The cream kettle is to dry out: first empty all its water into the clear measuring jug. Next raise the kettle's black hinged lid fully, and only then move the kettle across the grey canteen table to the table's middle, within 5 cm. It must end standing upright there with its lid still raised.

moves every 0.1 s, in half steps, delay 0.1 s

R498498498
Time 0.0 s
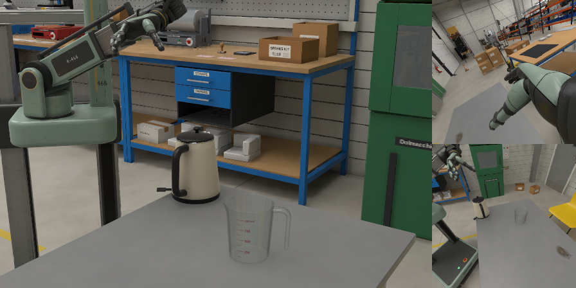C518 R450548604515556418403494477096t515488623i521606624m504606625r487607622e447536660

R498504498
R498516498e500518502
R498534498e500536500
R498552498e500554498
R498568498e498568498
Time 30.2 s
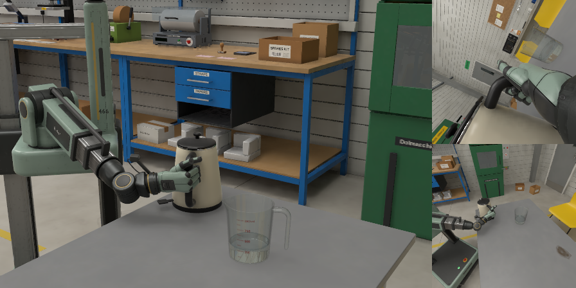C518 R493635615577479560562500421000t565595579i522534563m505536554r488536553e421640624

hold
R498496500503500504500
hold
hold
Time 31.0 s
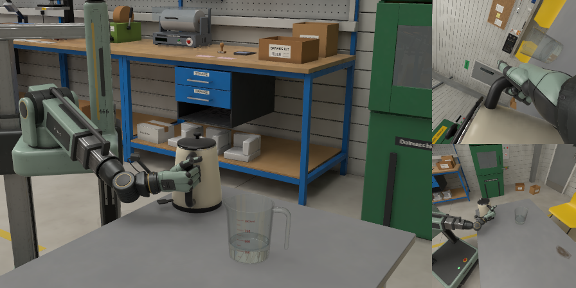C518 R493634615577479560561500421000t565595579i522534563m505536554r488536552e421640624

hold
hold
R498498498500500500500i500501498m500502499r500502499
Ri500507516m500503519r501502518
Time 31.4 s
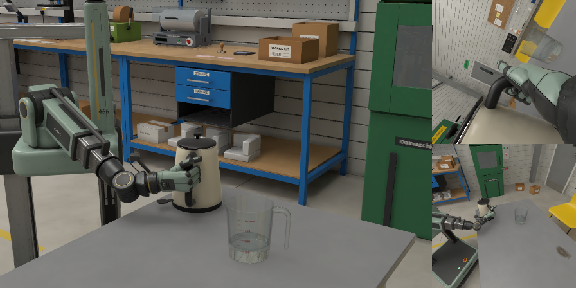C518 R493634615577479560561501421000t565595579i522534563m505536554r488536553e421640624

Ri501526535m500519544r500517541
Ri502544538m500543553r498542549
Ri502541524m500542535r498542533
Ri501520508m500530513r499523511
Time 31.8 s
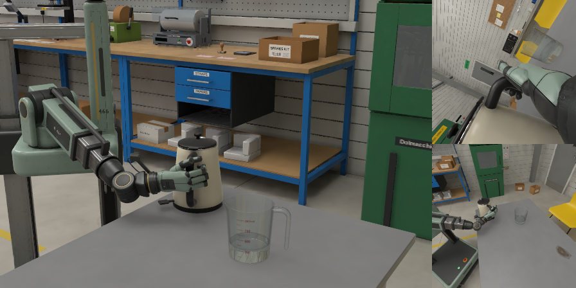C518 R492634615577479560562500421000t565595579i523566601m505563605r487562601e421640624

Ri500508502m500513503r500508502
hold
R497500496502500498500i500502500
R496504486503500495500r500501500
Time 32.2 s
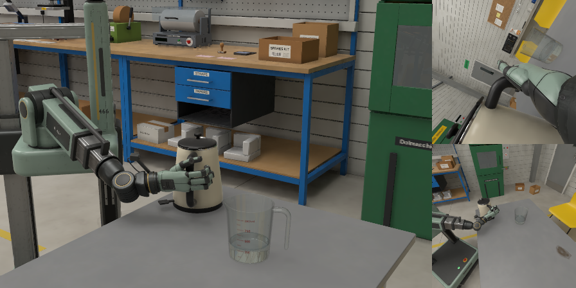C518 R492634615577479560562500421000t565595579i523580605m505583611r487578606e421640624

R492504473
R486500454500498498500
R484488436494494503500
R481470422485486508500
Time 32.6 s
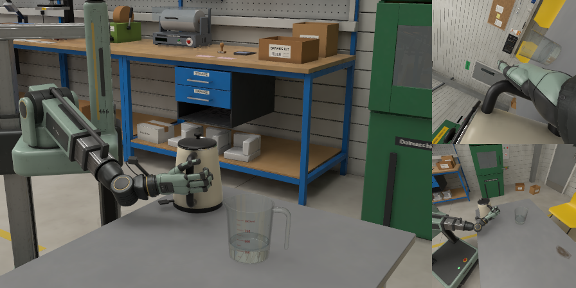C518 R492635612577477560562500421000t564595579i523581605m505584611r487578606e421641621

R483452420478478514500
R485438430472472517500
R489432447469470519500
R492428465467470520500
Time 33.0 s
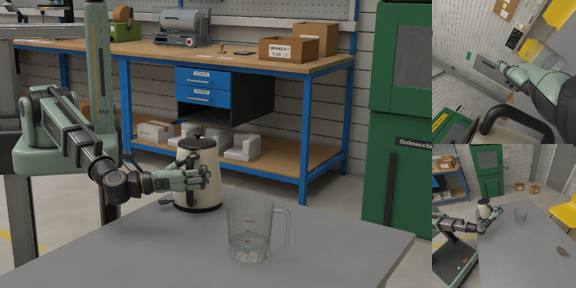C518 R489629601570490570570496429000t564595579i523581605m505584611r487578606e420634607

R495430483467468522500
R498434500467468522500
R499438516467468522500
R497444533465468520500
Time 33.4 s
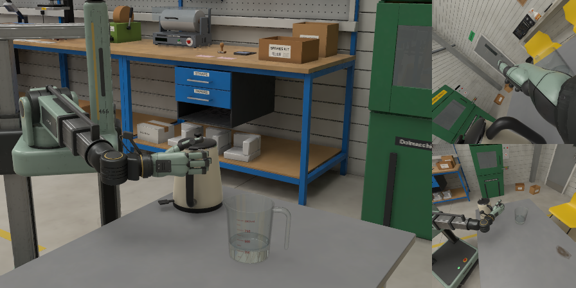C518 R488620598560508580580493441000t564595579i523581605m505584611r487578606e422619594

R496450549465468520500
R496456563465468520500
R496462576467468520500
R494468588467468522500
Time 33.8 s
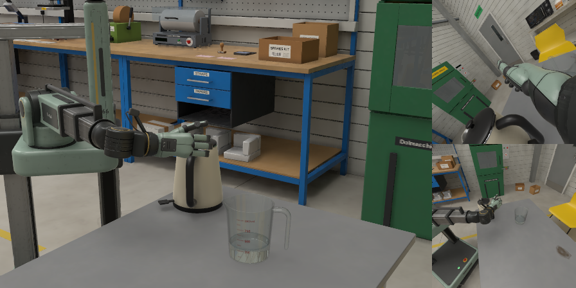C518 R487613606542531585591493458000t564595579i523581605m505584611r487578606e426605593

R493472596467468520500
R494478598469470519500
R495482592472474517500
R494488576480480513500
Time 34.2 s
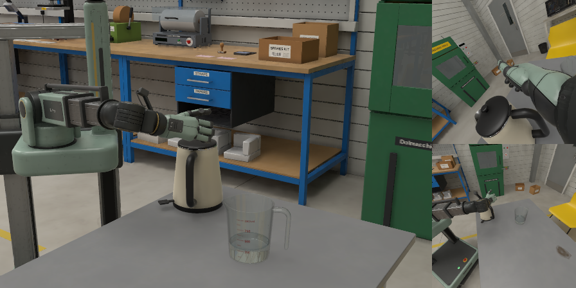C518 R486610620524549584597497474000t564595579i523581605m505584611r487578606e430593601

R495490558485486508500
hold
hold
R499498504498498500500
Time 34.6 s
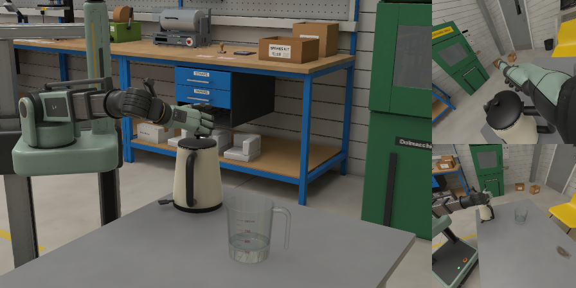C518 R485609629515557581598500481000t564595579i523581605m505584611r487578606e433588609

hold
hold
hold
hold
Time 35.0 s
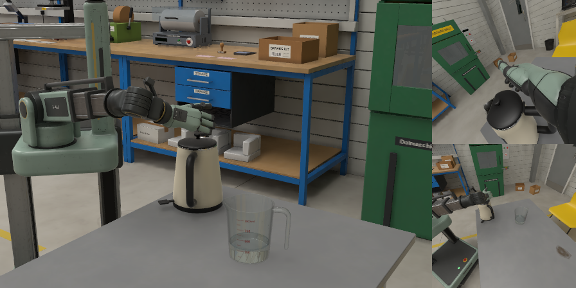C518 R485609629514557581598500482000t564595579i523581605m505584611r487578606e433587609

hold
hold
R500500498
hold
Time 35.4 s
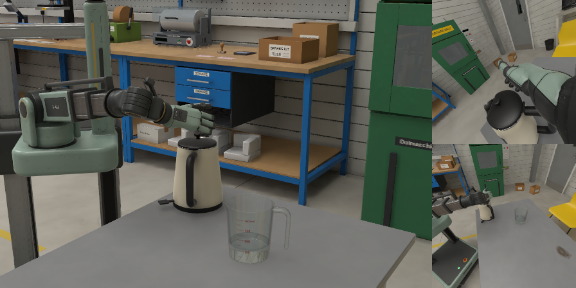C518 R485609629514557581598500482000t564595579i523581605m505584611r487578606e433587609

hold
hold
hold
Rt505495504i500502504m500498499
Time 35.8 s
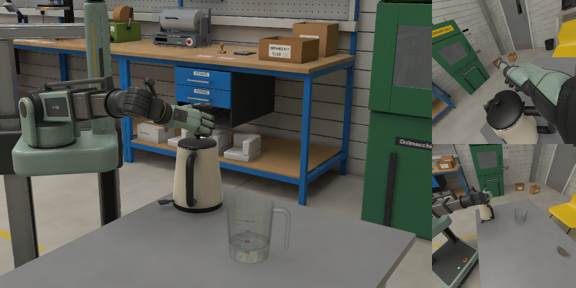C518 R485609629515557581598500482000t564595579i523581605m505584611r487578606e433587609

Rt512471519i497508514m499488496r500492497
Rt501440537i495518519m500470482r501475486
Rt468417540i494517514m501466470r502466475
Rt446422525i495513504m501476471r503473467
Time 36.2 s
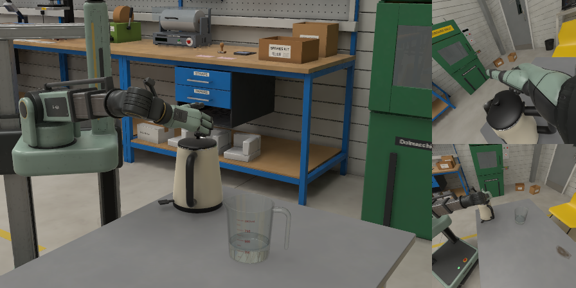C518 R485609629515557581598500482010t574554608i519597623m505561600r488560597e433587609

Rt454450507i498506499r502487475
Rt476475497i498503499m501497493
Rt487491497m500498497r500499495
Rt492503500i499499500m500499498
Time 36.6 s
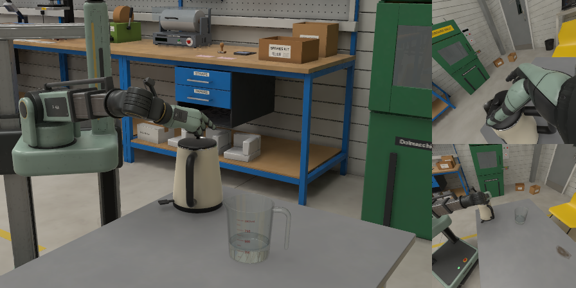C518 R485609629515557581598500482071t521489623i515606624m506544576r490541568e433587609

R500502502t496509501i500496501
R501508508t499512501i500493501
R503516516500498500500t500511500i500493500
R504522522t500511500i500493499
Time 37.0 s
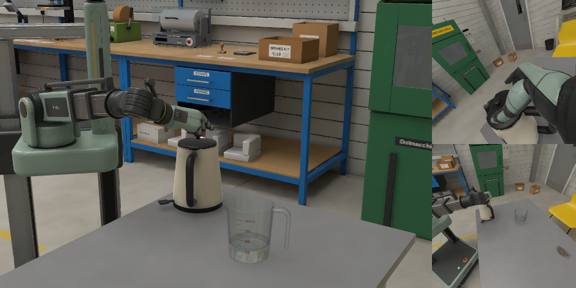C518 R485610630515557581598500482056t515499624i515596626m506544574r490540566e433588610

R506528527t500511500i500494499
R507532529500498500500t500511500i500494499
R507532529t500511500i500492500
R506530527500498500500t500504500i500490500
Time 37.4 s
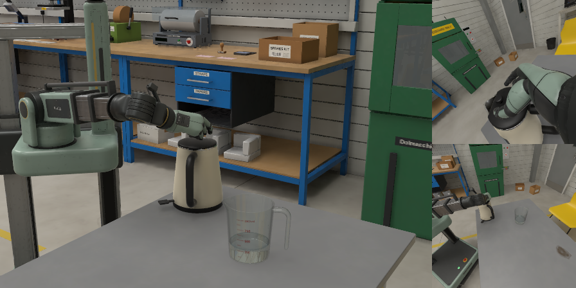C518 R486614634513557581599500483038t515513624i515588625m506544574r490540566e434591613

R506524523t500502500i500489500
R503518518t500502500i500495500
R502510510i500495500
Rt500503500
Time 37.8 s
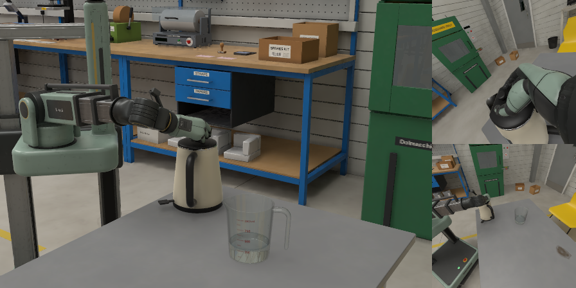C518 R487618638513557581599500484028t515517624i515577625m506544574r490540566e435595616

Rt500506499i500492499
Rt500499500i500499500
Rt500503500i500496500
Rt500499501i500502501
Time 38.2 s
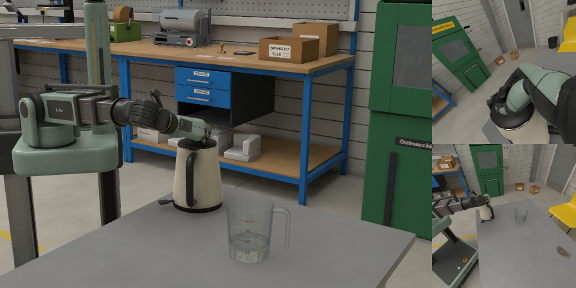C518 R487619638513557581599500484022t515521624i515572625m506543574r490540566e435595617

Ri499500500
Rt500502500i500497500
Rt500506500i500494500
Rt500510500
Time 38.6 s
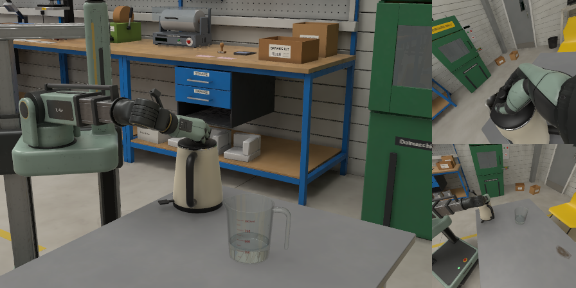C518 R487619638513557581599500484021t515521625i515572626m506543574r490540566e435595617

Rt500505500i500494500
Rt500505500i500494500
Rt500503499i500496499
Rt499500500i500498500
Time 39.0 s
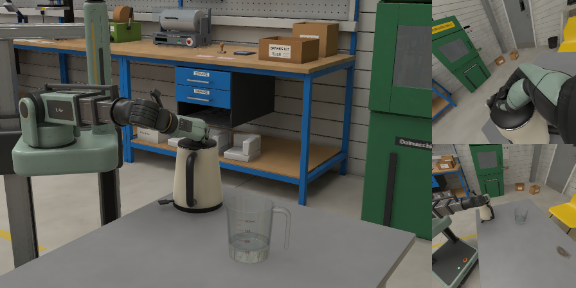C518 R487619638513557581599500484010t515529625i515564626m506543574r490540566e435595617

Rt500499500
R498494498506500499500t500504499i500494499m500500499r500500499
R497490496510500498500m500500497r500500497
R496482490520500497500t500502500i500499499m500500501r501500500
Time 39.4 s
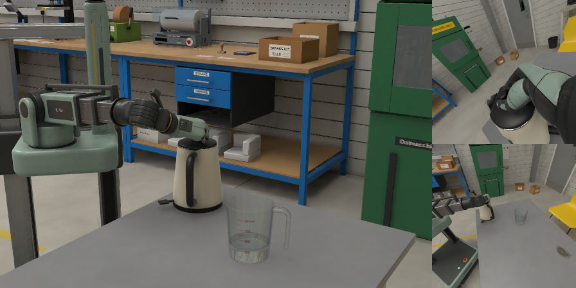C518 R487618638513557581599500484008t515530624i515563626m506543573r490540565e435595617

R495472485528500496500r500500501
R495466479536500494500m500500502
R494462473541500493500i500499500
R493464467545500491500
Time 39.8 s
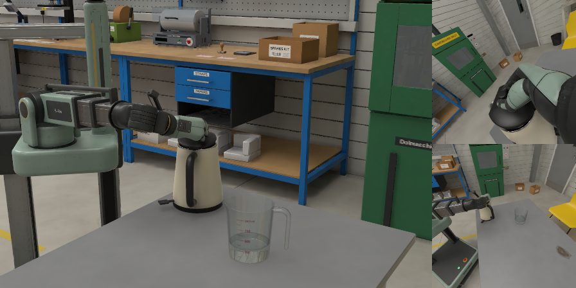C518 R487615637514547587599501484007t515531624i515563625m506544575r490540566e435597613

R491464459547500490500
R490468453549500490500
R490472449549498492500i500498500
R489480447549500492500
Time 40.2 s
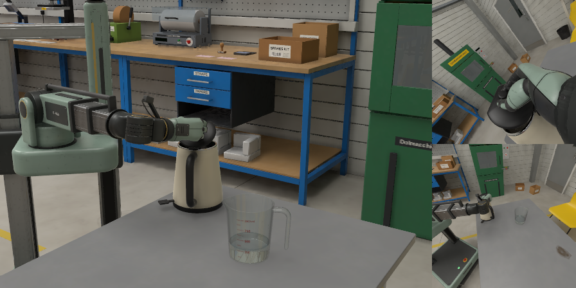C518 R486608631516521596599500484008t515531624i515564626m506544575r490540566e434601606

R489484445547500492500
R489492445545500493500
R489496447543500493500i500497499
R491502455538500494500
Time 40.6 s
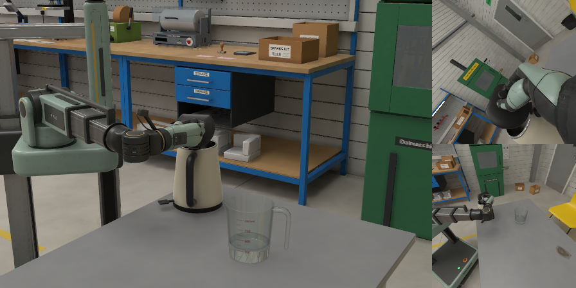C518 R485605623516497599599501484008t515531624i515564626m506543575r490540566e434609598

R492504463531500493500t500501500
R494502475521500495500
Ri500496499
hold
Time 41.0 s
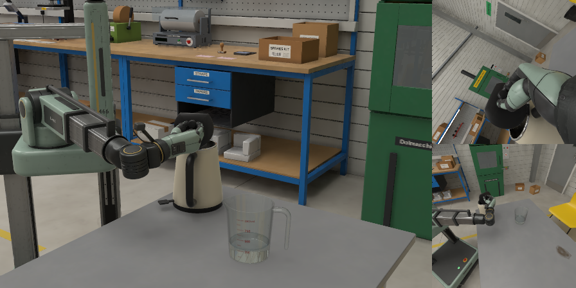C518 R484605618515480597599500484007t515531624i515564626m506543575r490540566e434616594

hold
hold
Ri500497499
Rt499497500i500501499
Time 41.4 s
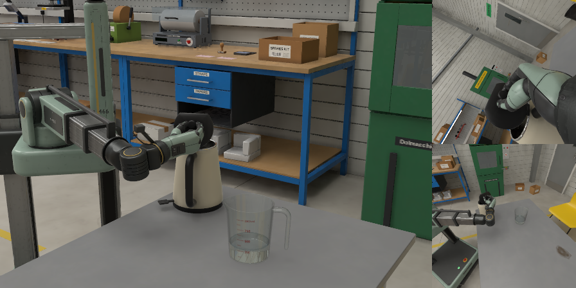C518 R484605618515479597599500484007t515530625i515563625m506543575r490540566e434617593

Rt499492500i500506500
Rt500487500i500511500
Rt500491500i500511500
Rt501496500i500506500
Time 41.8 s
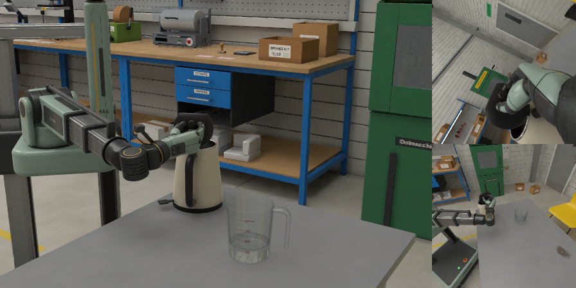C518 R484605618515479597599500484021t514521625i515571625m506544575r490540566e434617593

Ri500501500
hold
hold
R497500484498502500500
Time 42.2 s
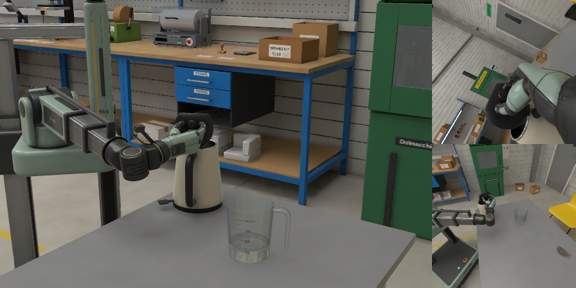C518 R484605618515479597599500484024t515519625i515574625m506543575r490540566e434617593

R494504464496504503500
R492512436494508503500
R488524415490510504500
R487542405488514502500
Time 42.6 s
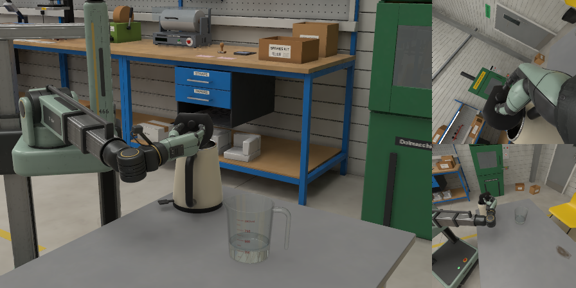C518 R484606612518481597598501482024t515519625i515574625m506543575r490540566e433617590

R487562405486516504500
R489584417485516505500
R489600435485516505500
R492606453485514505500
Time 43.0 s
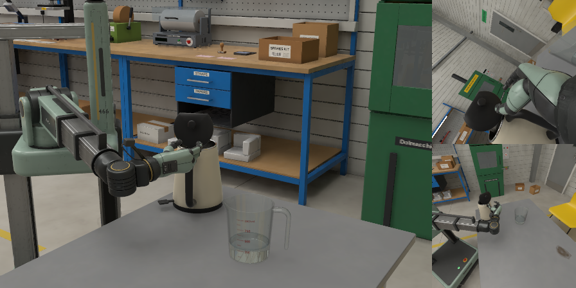C518 R482616599526488596597501474024t515519625i515574625m506543575r490540566e430621579

R493602471486514502500
R495588483488512502500
R496570490
R497544496494506503500
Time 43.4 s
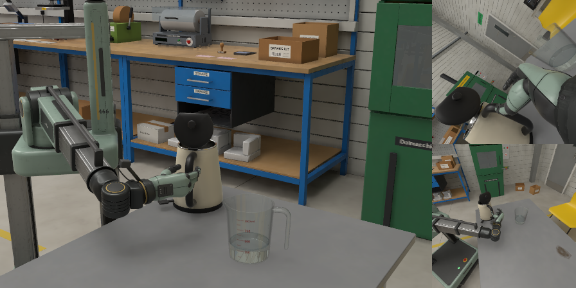C518 R482631594532495594595500468024t515519625i515574625m506543575r490540566e427632576

hold
hold
R498502500500500500500
hold
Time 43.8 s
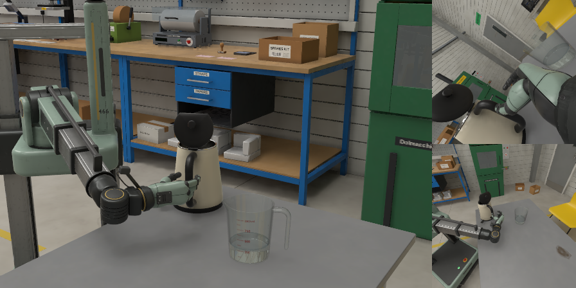C518 R482636593534497594594500466024t515519625i515574625m506543575r490540566e426635576

hold
hold
Rt509505500i500507500m500500502r500500501
Rt535521495i500524499m499507525r500499513
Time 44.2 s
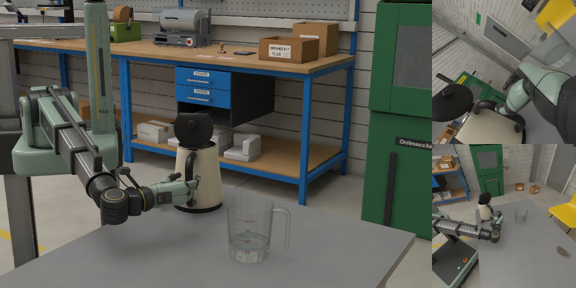C518 R482636593534497594594500466024t516519625i515574625m506543575r490540566e426636576

Rt550543481i504552486m497545550r498517542
Rt541559465i507553478m498590536r494566550
Rt507563455i509539476m499599499r493596521
Rt487545467i507518485m500564477r495581491
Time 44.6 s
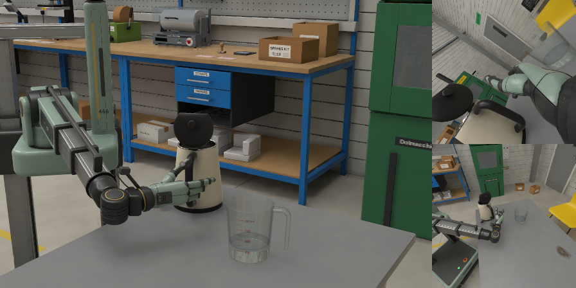C518 R482636594534497594594500466035t572570600i521630609m504610626r486580620e426636576

Rt490521483i504506494m501519487r498541479
Rt494507494i501496504m501500500r500514487
Rt500500501i499476513m500483511r501498501
Rt502497503i498454511m500460513r502474513
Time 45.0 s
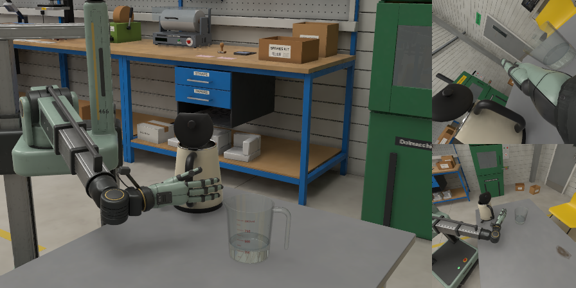C518 R482636593534497594594500466024t559603575i526637603m505647608r483642600e426636576

Rt504495504i498451500m500448505r503453511
Rt502496503i499467492m500456493r503449500
Rt504497501r502466494
Rt503497501m500491495
